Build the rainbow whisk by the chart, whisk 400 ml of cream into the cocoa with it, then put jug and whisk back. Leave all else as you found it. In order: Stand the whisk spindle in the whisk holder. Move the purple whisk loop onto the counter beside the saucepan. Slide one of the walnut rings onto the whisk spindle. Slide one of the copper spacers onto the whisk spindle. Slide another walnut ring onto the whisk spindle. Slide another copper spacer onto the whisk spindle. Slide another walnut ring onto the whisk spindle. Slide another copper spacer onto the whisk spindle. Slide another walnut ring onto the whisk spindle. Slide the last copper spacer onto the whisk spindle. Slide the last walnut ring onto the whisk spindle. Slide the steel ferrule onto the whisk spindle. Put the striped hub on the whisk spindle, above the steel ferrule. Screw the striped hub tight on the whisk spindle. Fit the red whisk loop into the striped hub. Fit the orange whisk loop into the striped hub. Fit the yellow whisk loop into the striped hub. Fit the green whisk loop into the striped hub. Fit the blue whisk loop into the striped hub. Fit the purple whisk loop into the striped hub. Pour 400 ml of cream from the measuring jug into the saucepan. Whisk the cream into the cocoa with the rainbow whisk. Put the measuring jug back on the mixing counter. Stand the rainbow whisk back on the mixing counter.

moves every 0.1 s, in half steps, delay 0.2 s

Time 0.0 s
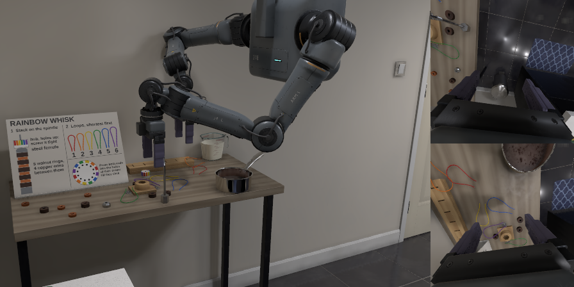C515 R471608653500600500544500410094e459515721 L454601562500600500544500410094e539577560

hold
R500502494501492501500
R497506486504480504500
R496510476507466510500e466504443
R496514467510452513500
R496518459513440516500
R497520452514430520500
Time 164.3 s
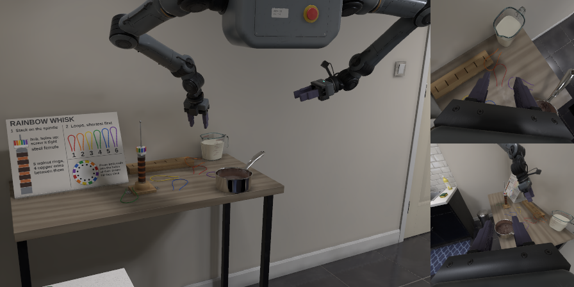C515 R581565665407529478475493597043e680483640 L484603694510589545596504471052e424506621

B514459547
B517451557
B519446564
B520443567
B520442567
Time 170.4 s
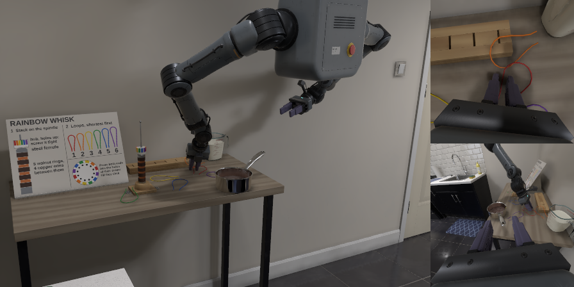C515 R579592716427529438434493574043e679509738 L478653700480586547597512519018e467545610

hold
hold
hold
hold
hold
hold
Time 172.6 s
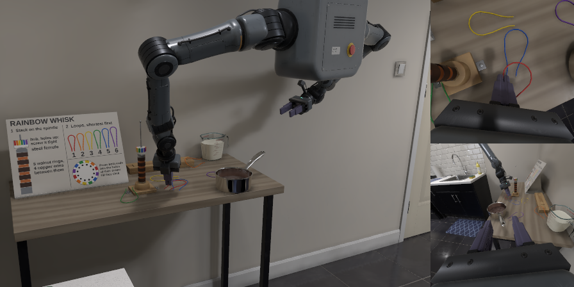C515 R579592716427529438434493574043e679509738 L456646630504590543599502487001e460522555

L496528487499502499500e496510516
L499528496e494514523
L500516500
hold
hold
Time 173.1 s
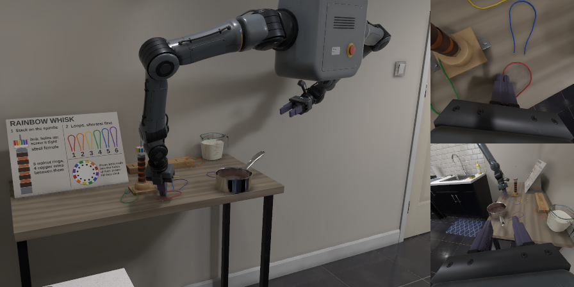C515 R579592716427529438434493574043e679509738 L454653623507591541599500484001e460524557

hold
L499500501500500500515
hold
L500500500
hold
hold
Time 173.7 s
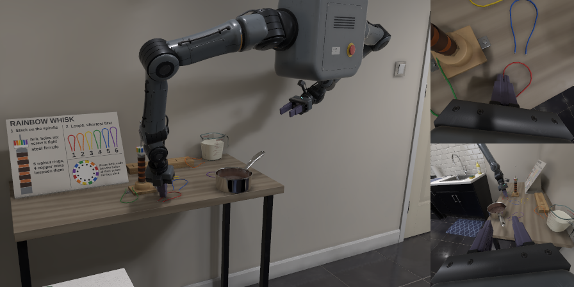C515 R579592716427529438434493574043e679509738 L454653623507591541599500484001e460524558

hold
L500496500
L501472499497502500500
L503450500492504503500
L506462500477510506500e499482493
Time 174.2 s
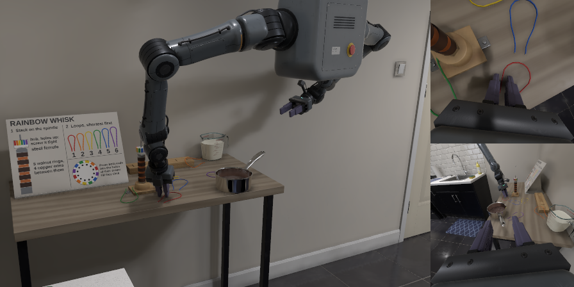C515 R579592716427529438434493574043e679509738 L454652623507591541599500484016e460522556

L514488500463516508540e487498532
L520500500450520512540
L518498502441524517540
L516494499439524521540
L513492499443524522540
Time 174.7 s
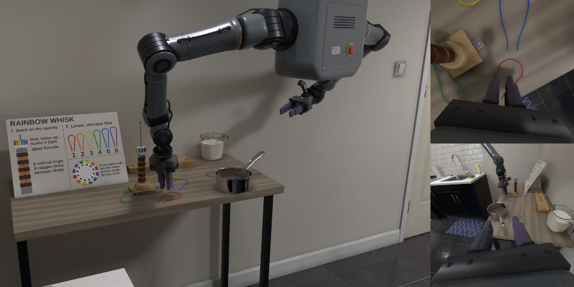C515 R579592716427529438434493574043e679509738 L457646622502599510595501470017e456521569

L511494497452520520540
L508494500463516517527
L506496500473512513500
L503498500480508508500
L503498500
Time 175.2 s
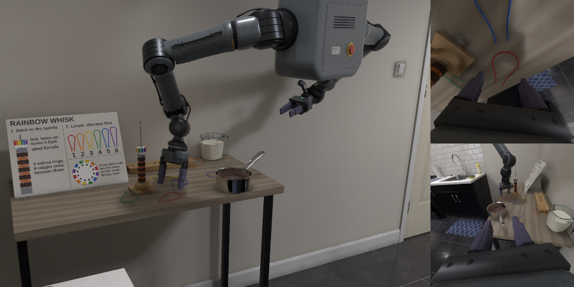C515 R579592716427529438434493574043e679509738 L460644622482593469588501452080e456526597

hold
hold
hold
L500522503500500500497
L500540503
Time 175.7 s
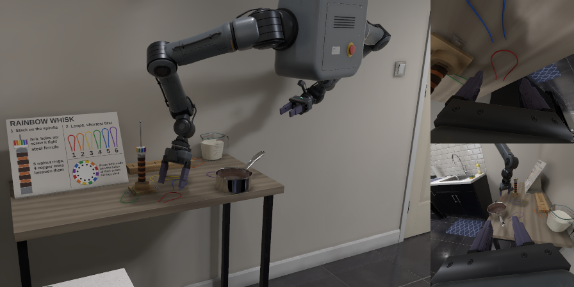C515 R579592716427529438434493574043e679509738 L461643622479591463587500450080e457527601

L501536501
L501526501
L499522499
L500520500
L500512500
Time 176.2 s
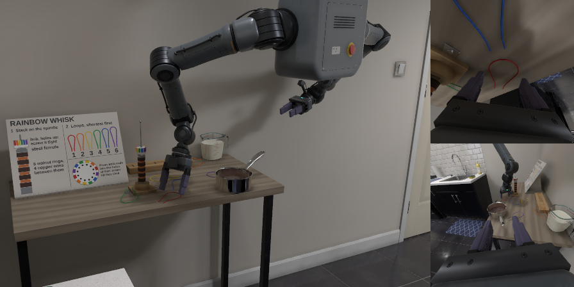C515 R579592716427529438434493574043e679509738 L461651622479591463587500450077e459533604

hold
L500502500500500500479
hold
hold
hold
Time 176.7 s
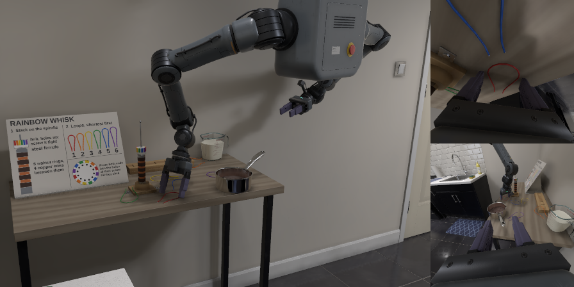C515 R579592716427529438434493574043e679509738 L461653622479591463587500450077e460534604

hold
hold
hold
hold
L501468499
L499432499503498500500e476448476
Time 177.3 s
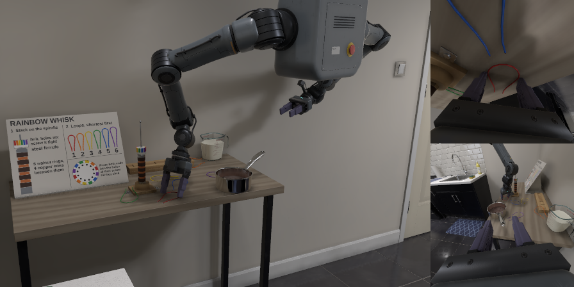C515 R579592716427529438434493574043e679509738 L461653622479591463587500450065e460534604

L486414497514496494500
L477412491524494487500
L472412486535492482500e481414356
L468410487545490478500
L463402491554490475500
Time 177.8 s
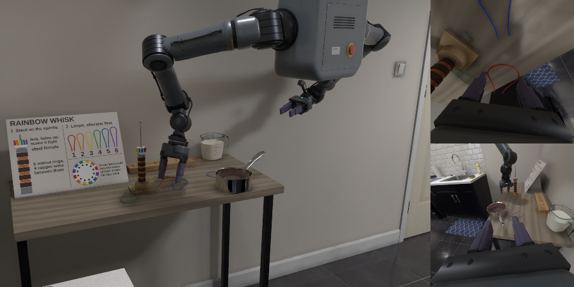C515 R579592716427529438434493574043e679509738 L458634621486596476588501453065e453515582

L460396494558490473500
L458390503560490475500
L456384515562488475500
L456380527564488476500
L456378535564488479500
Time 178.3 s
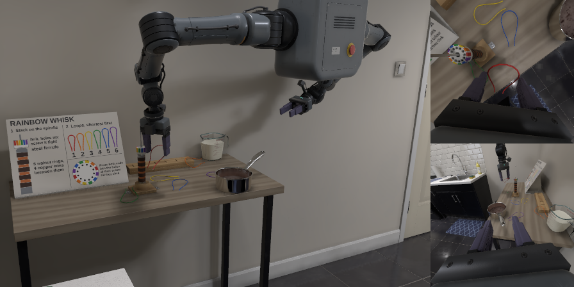C515 R579592716427529438434493574043e679509738 L447605621509596527593502463065e467505538

L456378544564488479500
L457378548562490481500
L462390546557490483500
L467408538548490486500
L477450525533494490500
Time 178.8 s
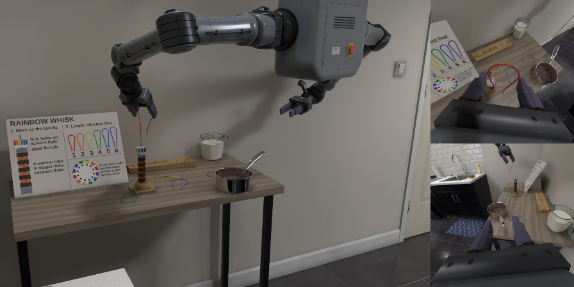C515 R579592716427529438434493574043e679509738 L436572632519562576597501475065e476505527

L487500513520496494500
L496518507
L499510501
L497502500500500500500
hold
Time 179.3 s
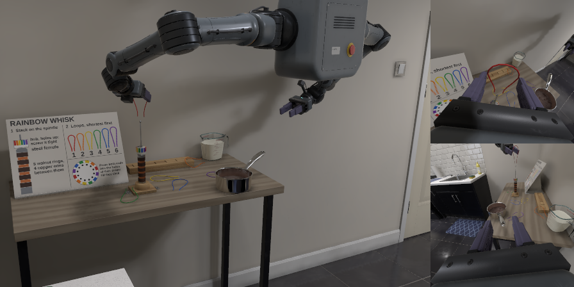C515 R579592716427529438434493574043e679509738 L432565637519543588598500479065e476505527

L500502500
L500510500
L499522499500502500500
L499530499
L499534499500502500500
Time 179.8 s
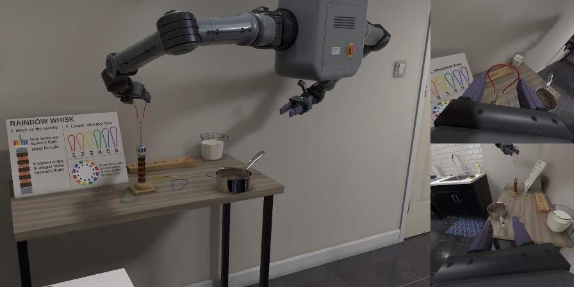C515 R579592716427529438434493574043e679509738 L432567636519543588598500478065e475505528

L500544500
L500558500
L500564500
L500566500
L501560499
